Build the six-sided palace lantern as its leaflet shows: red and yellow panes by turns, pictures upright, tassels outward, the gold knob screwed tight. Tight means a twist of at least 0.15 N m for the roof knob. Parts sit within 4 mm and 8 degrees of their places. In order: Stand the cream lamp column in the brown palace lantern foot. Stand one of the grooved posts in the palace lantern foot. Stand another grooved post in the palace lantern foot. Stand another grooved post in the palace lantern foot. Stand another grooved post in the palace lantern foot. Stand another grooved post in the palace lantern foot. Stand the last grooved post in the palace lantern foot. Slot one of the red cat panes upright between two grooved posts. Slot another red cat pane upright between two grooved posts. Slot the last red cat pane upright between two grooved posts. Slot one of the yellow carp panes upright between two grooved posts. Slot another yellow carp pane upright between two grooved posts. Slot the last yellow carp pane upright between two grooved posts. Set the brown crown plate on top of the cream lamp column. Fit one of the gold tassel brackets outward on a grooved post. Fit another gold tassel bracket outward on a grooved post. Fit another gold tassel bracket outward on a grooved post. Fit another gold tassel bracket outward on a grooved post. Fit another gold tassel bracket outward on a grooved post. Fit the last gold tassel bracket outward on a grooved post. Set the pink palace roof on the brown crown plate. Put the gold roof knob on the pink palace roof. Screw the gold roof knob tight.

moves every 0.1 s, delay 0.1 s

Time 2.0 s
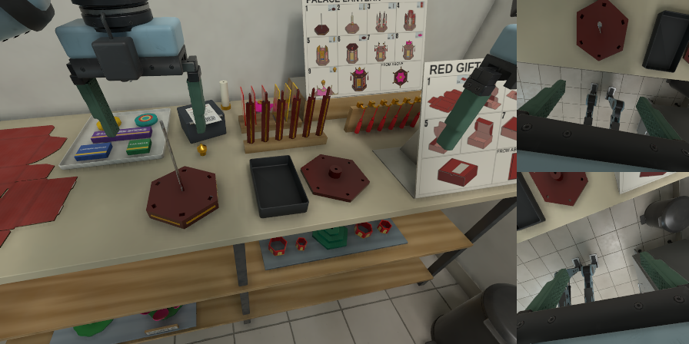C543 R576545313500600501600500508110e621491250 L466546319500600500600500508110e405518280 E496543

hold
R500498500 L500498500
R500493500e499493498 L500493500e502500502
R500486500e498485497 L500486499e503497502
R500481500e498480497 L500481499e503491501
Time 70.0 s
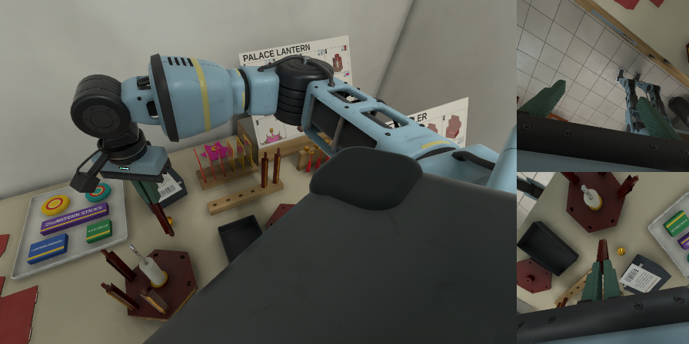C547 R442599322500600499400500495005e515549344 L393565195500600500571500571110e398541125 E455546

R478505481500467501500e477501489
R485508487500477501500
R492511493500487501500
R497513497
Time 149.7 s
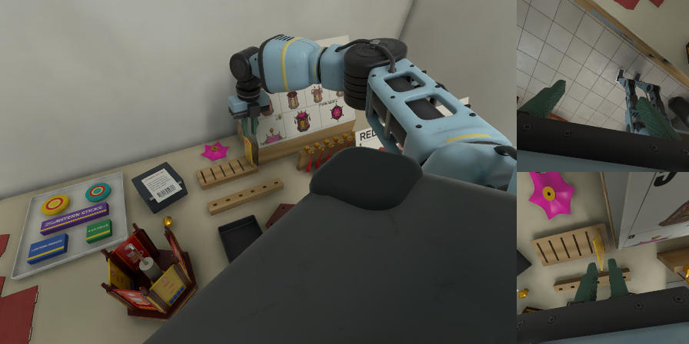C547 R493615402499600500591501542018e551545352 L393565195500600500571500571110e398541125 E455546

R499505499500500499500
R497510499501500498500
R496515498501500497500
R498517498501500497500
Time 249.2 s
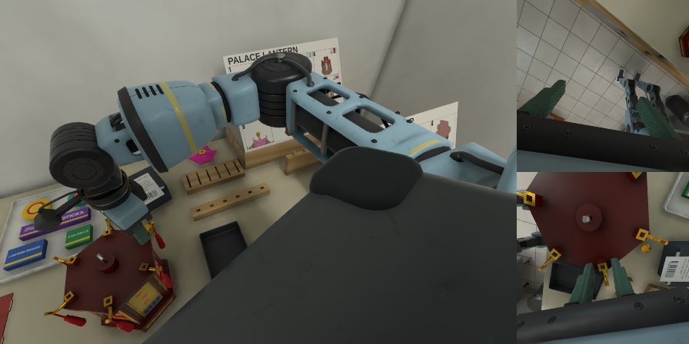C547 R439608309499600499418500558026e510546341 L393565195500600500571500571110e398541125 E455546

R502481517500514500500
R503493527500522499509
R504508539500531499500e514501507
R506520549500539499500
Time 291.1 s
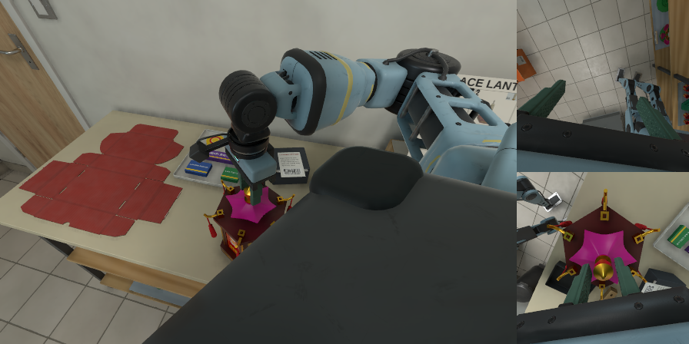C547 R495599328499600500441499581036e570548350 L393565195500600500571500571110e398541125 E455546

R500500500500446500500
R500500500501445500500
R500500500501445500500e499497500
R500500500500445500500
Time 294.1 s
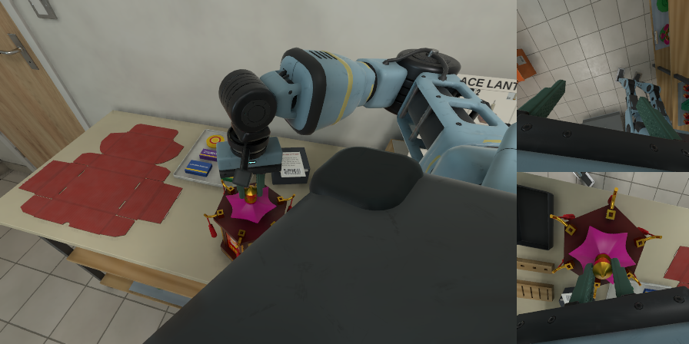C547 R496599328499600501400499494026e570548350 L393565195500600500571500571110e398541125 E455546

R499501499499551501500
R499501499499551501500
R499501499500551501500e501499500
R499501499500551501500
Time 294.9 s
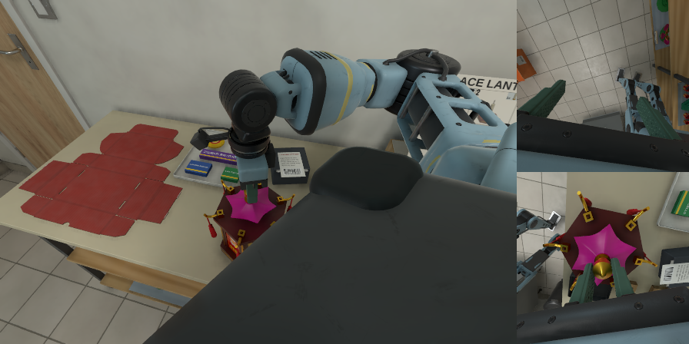C547 R496599328500600500493500600026e570548350 L393565195500600500571500571110e398541125 E455546

R498501500500551501500
R498501500500551501500
R498501500500551501500e501499500
R499501501500551501500
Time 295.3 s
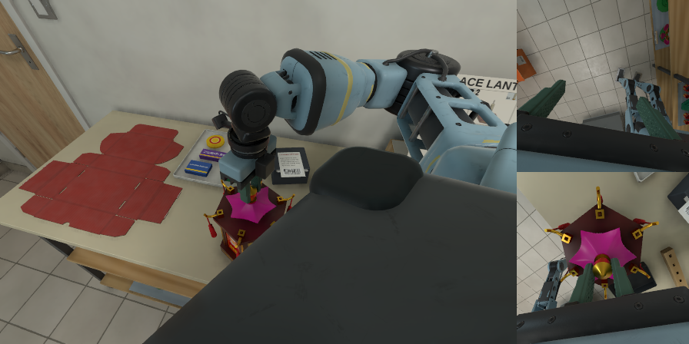C547 R496599328499600500565500576026e570549350 L393565195500600500571500571110e398541125 E455546

R499501501500551500500
R499501501500551500500
R499501501500551500500e500499500
R499501501500551500500
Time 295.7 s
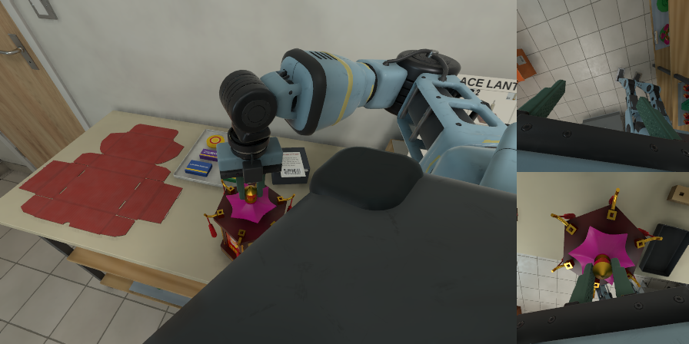C547 R496599328499600500600501508026e570549350 L393565195500600500571500571110e398541125 E455546

R499501501500551500500
R500501501500547500500
R500501501500529500500
R500501501500510500500
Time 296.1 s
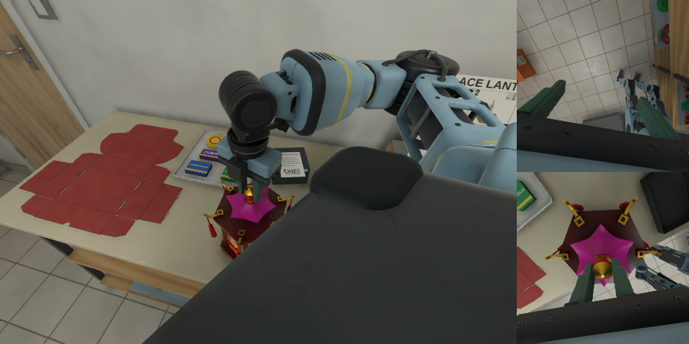C547 R496599328499600500578501438026e570549350 L393565195500600500571500571110e398541125 E455546

R500501501500502500500
hold
R500501501500500500515
R500501501500500500510
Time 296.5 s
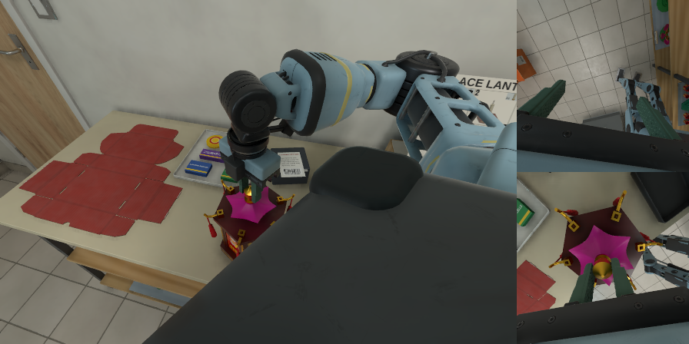C547 R496599328499600500572501431026e570549350 L393565195500600500571500571110e398541125 E455546

hold
hold
R500500499500496500500
R500500499500476500500e500496500
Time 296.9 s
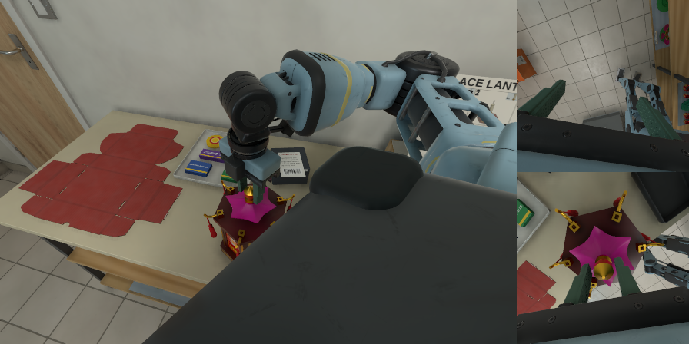C547 R496599328499600500572501430036e570549350 L393565195500600500571500571110e398541125 E455546

R500499500500456500500
R500499501500447500500
R500500500500445500500
R500500500500445500500
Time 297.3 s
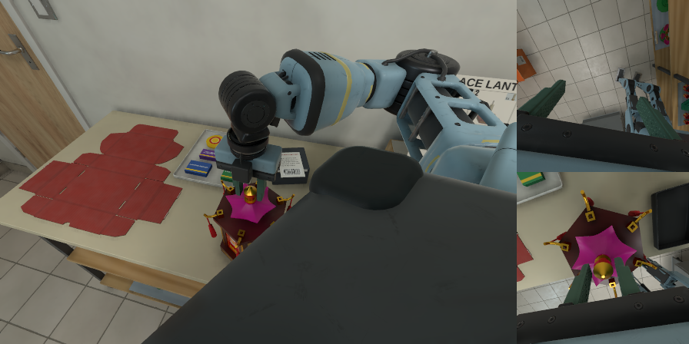C547 R496599328499600500599501489036e570549350 L393565195500600500571500571110e398541125 E455546

R500500500500445500500e499498500
R500500500500445500500
R500500500500445501500
R500500500500446500500
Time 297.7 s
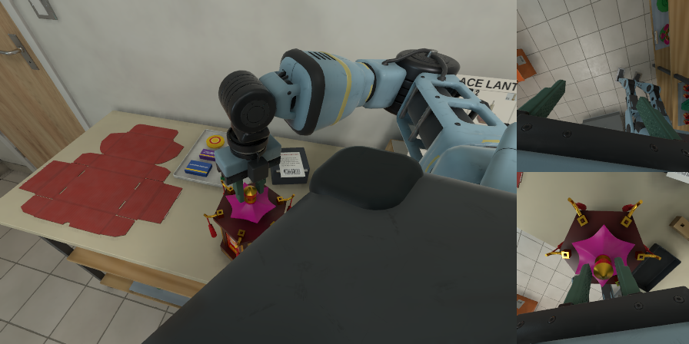C547 R495599328499600500581501559036e570548350 L393565195500600500571500571110e398541125 E455546

R500500500501446500500e498498500
R500500500501445500500
R500500500500445500500
R500501500500445500500
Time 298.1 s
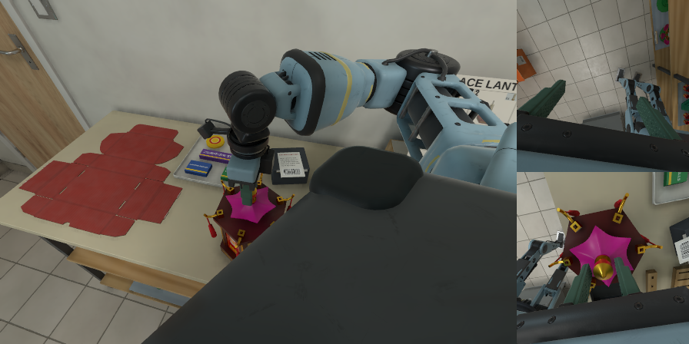C547 R495599328499600500511500599036e570548350 L393565195500600500571500571110e398541125 E455546

R500500500500445500500e499498500
R500500500500445500500
R500500500501445500500
R500500500501445500500
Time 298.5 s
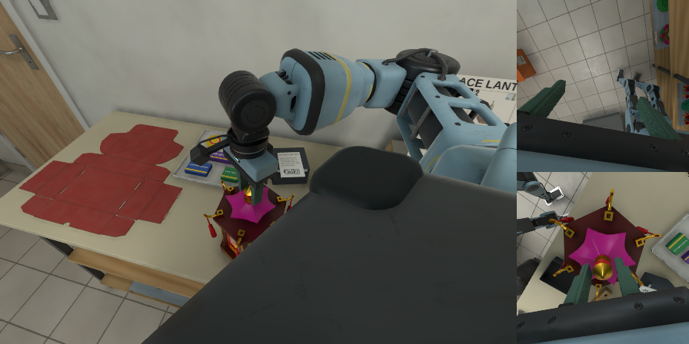C547 R495599328499600500433499574036e570548350 L393565195500600500571500571110e398541125 E455546

R500500500500446500500e500498500
R500500500500446500500
R500500500500445500500
R500500500500445500500
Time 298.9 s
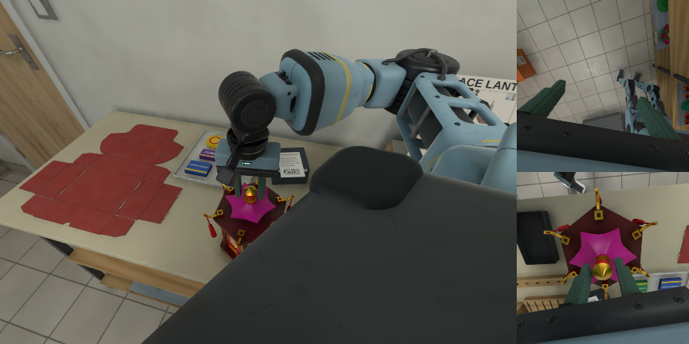C547 R495599328499600500400499501036e570548350 L392565195500600500571500571110e398541125 E455546

R500500500500445500500e502498501
R500500500500445500500
R500500500500445500500
R500500500500445501500
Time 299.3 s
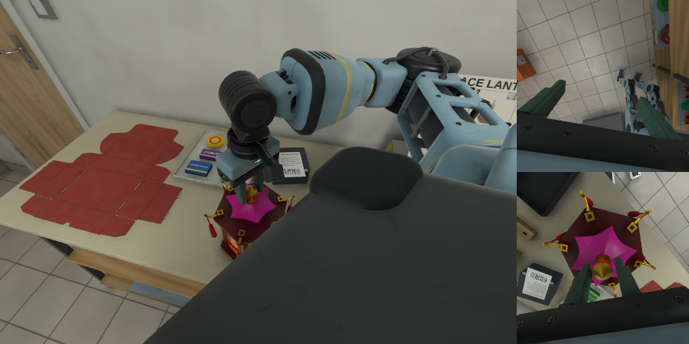C547 R496599328499600500433500426036e570548350 L393565195500600500571500571110e398541125 E455546

R500500500500449501500e500498499
R500500500500469500500
R500500500500489500500
hold
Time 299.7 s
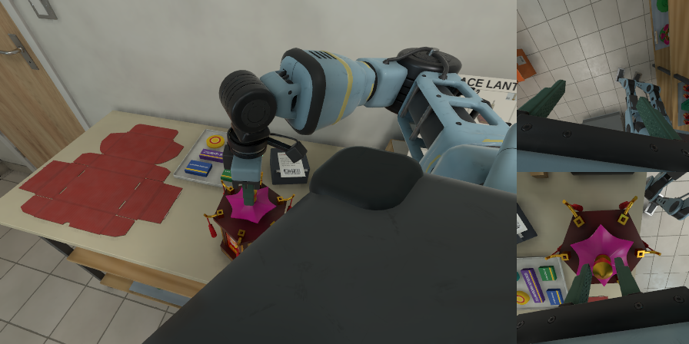C547 R495599328499600500495500400036e570548350 L393565195500600500571500571110e398541125 E455546

hold
hold
R500499501500501500464
hold
R500500500
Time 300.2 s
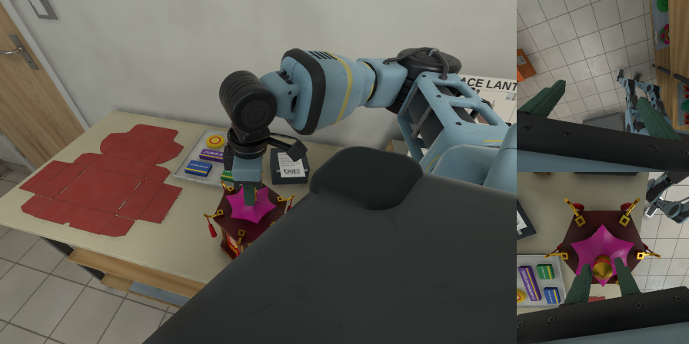C547 R496599328499600500497500400029e570548350 L393565195500600500571500571110e398541125 E455546

hold
R500500500500503500500
R500500500500521500500
R500500500500541500500
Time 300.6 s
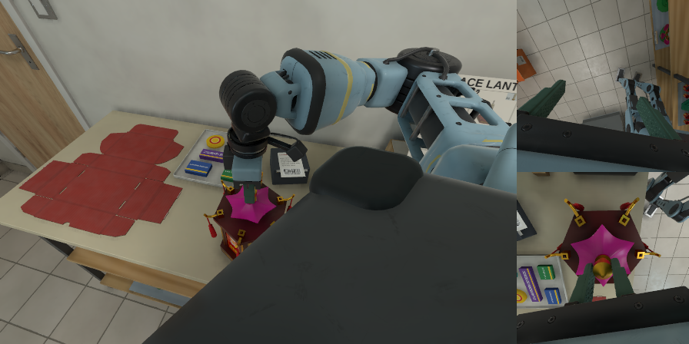C547 R496599328499600500495500400026e570548350 L393565195500600500571500571110e398541125 E455546

R500501500500550500500
R500501500500551500500e500499500
R500501500500551500500
R500501500500551500500
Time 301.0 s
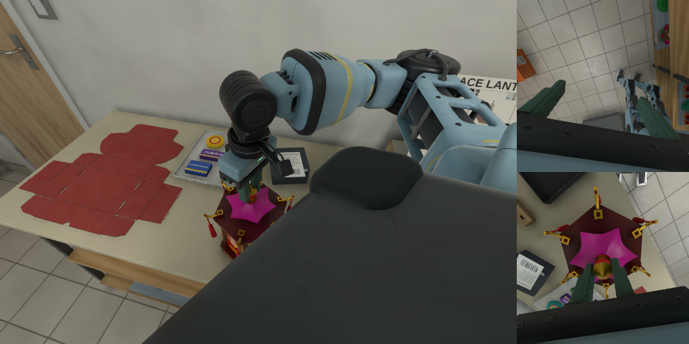C547 R496599328499600500432499427026e570548350 L393565195500600500571500571110e398541125 E455546

R500501500500551500500
R500501500499551500500e500499500
R499501500499551500500
R499501500499551500500
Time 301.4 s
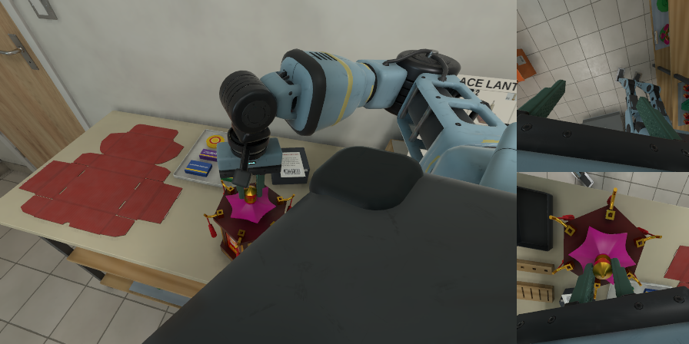C547 R496599328499600500400499495026e570548350 L393565195500600500571500571110e398541125 E455546

R499501500499551500500
R499501500500551500500e500499500
R499501500500551500500
R499501500499551500500
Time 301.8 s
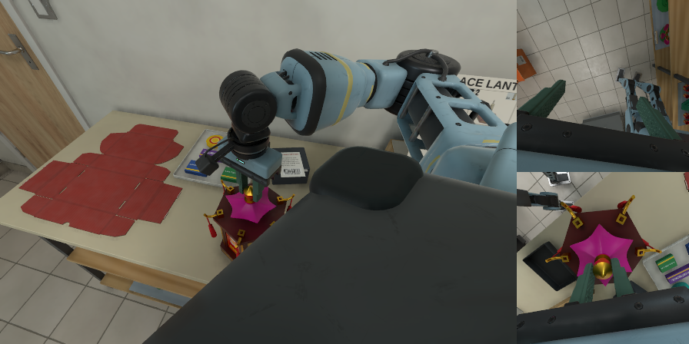C547 R496599328499600501426499567026e570548350 L393565195500600500571500571110e398541125 E455546

R499501500499551500500
R499501500499551500500e499499500
R499501500499551501500
R499501500499551501500
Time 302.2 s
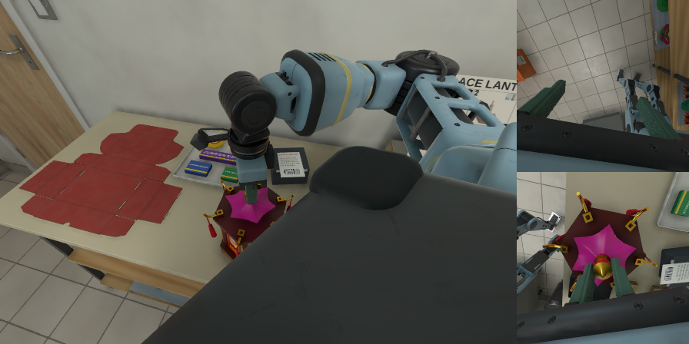C547 R496599328499600501494499600026e570548350 L393565195500600500571500571110e398541125 E455546

R499501500499551500500
R499501500499551500500e500499500
R499501500499551501500
R499501500499551501500
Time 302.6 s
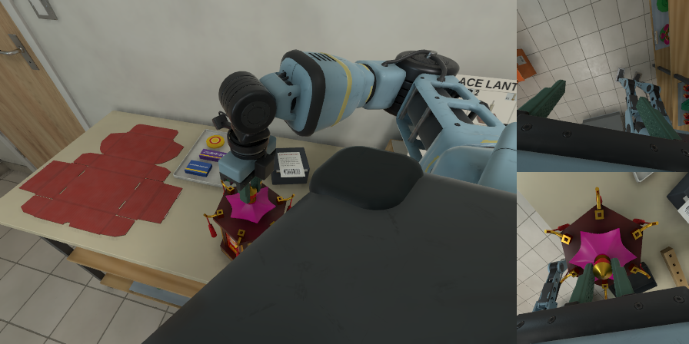C547 R496599328499600501566500575026e570549350 L393565195500600500571500571110e398541125 E455546

R499501501499551501500
R499501501499551501500e501499500
R499501501500551501500
R499501501500551501500
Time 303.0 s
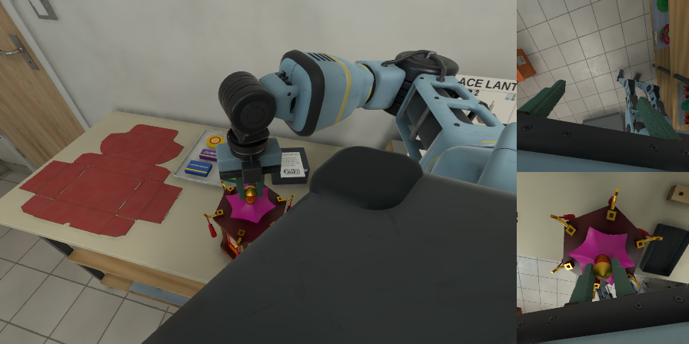C547 R496599328500600500600500507026e570548350 L393565195500600500571500571110e398541125 E455546

R499501501500551501500
R499501501500547501500
R499501501500529501500
R500501501500510501500
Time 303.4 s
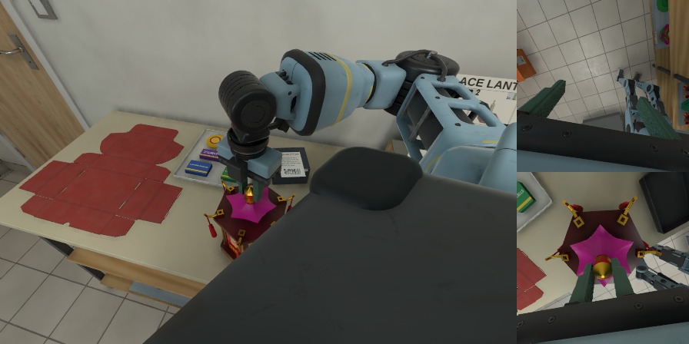C547 R496599328500600500578500437026e570549350 L393565195500600500571500571110e398541125 E455546

R500501501500502501500
hold
R500501501500500501515
R500501501500499501510
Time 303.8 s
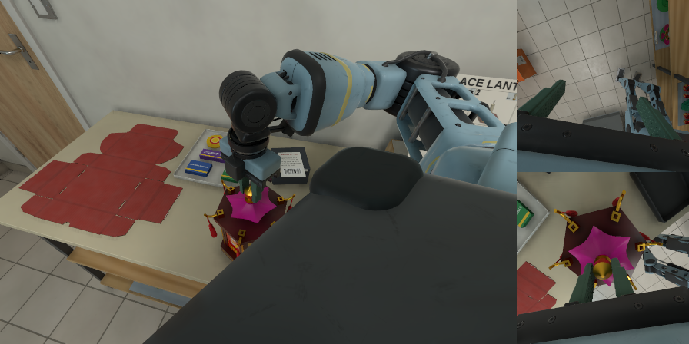C547 R496599328499600500571500430026e570549350 L393565195500600500571500571110e398541125 E455546

hold
hold
R499499499500496500500e499496500
R500499499500477500500e499496500
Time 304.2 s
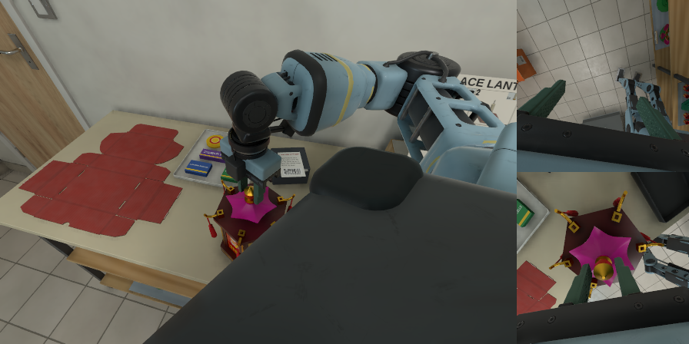C547 R496599328499600500572501430036e571549349 L393565195500600500571500571110e398541125 E455546

R500499500501456500500
R500501500501447500500
R500500500500445500500
R500500500500445500500e500498500
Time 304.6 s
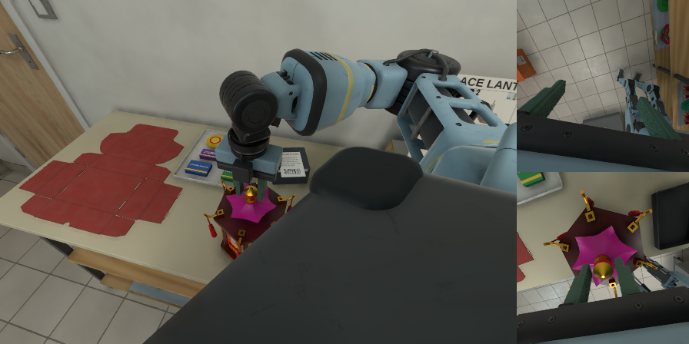C547 R496599328499600500599501489036e570549350 L393565195500600500571500571110e398541125 E455546

R500500500500445500500
R500500500500445500500
R500500500500445500500
R500500500501445500500e500498500
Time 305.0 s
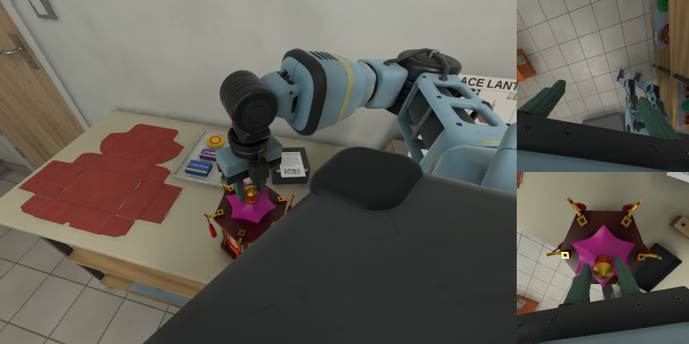C547 R496599328499600500581501558036e570548349 L393565195500600500571500571110e398541125 E455546

R500500500501446500500
R500500500500446500500
R500500500500445500500
R500500501501445500500e500498500
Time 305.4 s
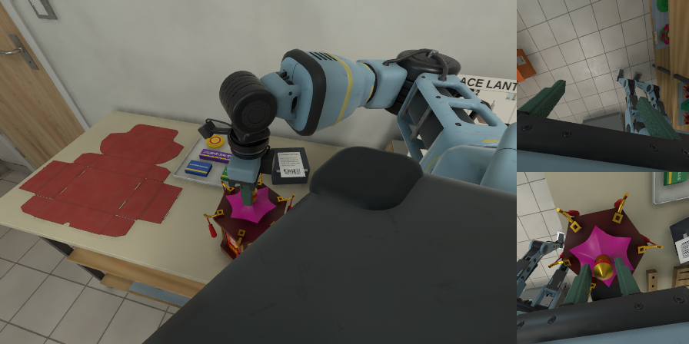C547 R496599328499600500511500599036e570549350 L393565195500600500571500571110e398541125 E455546

R500500500501445500500
R500500500500445500500
R500500500500445500500
R500500500500445500500e500498500
